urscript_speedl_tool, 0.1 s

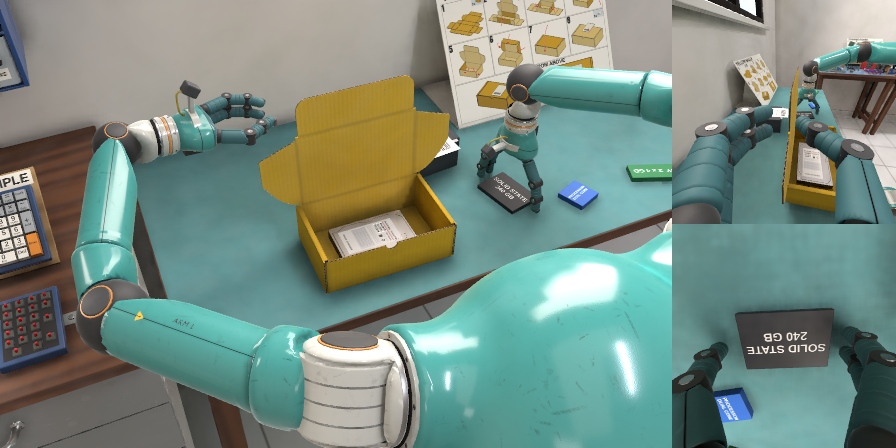R 310 930 1080, 0 100 -1, -56 1 83, 122, tips 0 -70 145, 12 69 147, -12 69 147. L -148 663 963, 86 14 48, 49 3 -87, 24, tips 0 21 145, 12 -20 146, -12 -20 146. Base. Camera 952, -3 69 73, 100 4 0

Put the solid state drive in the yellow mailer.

speedl(in_tool([0.001, 0.000, 0.018, 0.00, 0.00, 0.00]), a=5) # right
rq_move(8) # right
set_thumb([0.000, 0.000, 0.000]) # right
set_index([0.000, 0.000, 0.000]) # right
set_middle([0.000, 0.000, 0.000]) # right
speedl(in_tool([0.000, 0.000, 0.000, 0.00, 0.00, 0.00]), a=5) # left
rq_move(206) # left
set_thumb([0.000, 0.000, 0.000]) # left
set_index([0.000, 0.000, 0.000]) # left
set_middle([0.000, 0.000, 0.000]) # left
set_base([0.000, 0.000, 0.00])
